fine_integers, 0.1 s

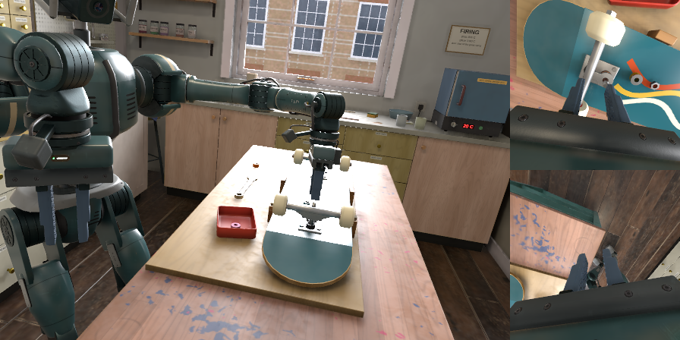R 519 -327 238, 0 0 -100, -53 -85 0, 26. L 589 248 155, 4 -8 -100, -52 85 -9, 33. Base. Camera 946 -551 492, -53 78 -32, 81 58 10
51945,-32682,23798,30178,-8689,-64,2555,58898,24846,15540,-8495,30043,-1326,3313,0,0,0

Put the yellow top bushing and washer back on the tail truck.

51912,-32644,23820,30174,-8689,-64,2555,56587,28237,15343,-12000,28904,-801,3313,-1,0,1
